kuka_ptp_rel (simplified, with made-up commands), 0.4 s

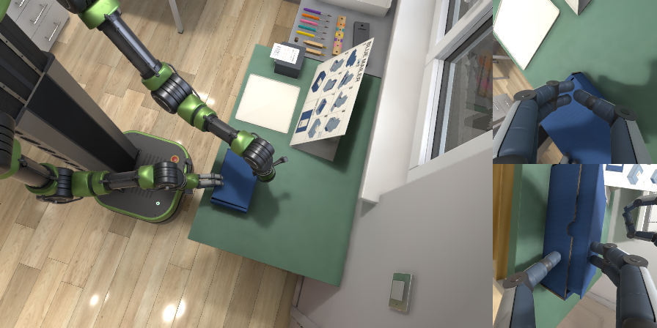R joints -23 -12 109 0 -80 0, 496 -48 833, 77 33 -55, 51 21 84, 43, tips 0 -30 145, 12 30 147, -12 30 147. L joints -20 33 66 1 -80 145, 644 63 880, -10 42 -90, 59 -70 -40, 0, tips 0 6 136, 12 -9 140, -12 -12 141. Torso joints 644. Base. Camera 646 -285 1995, -5 28 -96, 96 29 3

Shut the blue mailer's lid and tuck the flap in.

R: PTP_REL {A1 0.40, A2 0.61, A3 -0.95, A4 0.51, A5 -0.81, A6 -0.40}
R: GRIP(42.1)
R: SET_middle({middle_x 0.0, middle_y -0.9, middle_z -1.0})
L: PTP_REL {A1 1.22, A2 -1.29, A3 2.30, A4 0.22, A5 -1.05, A6 -3.45}
L: GRIP(26.0)
L: SET_thumb({thumb_x 0.0, thumb_y 21.1, thumb_z 11.9})
L: SET_index({index_x 0.0, index_y -17.9, index_z 8.0})
L: SET_middle({middle_x 0.0, middle_y -15.7, middle_z 8.0})
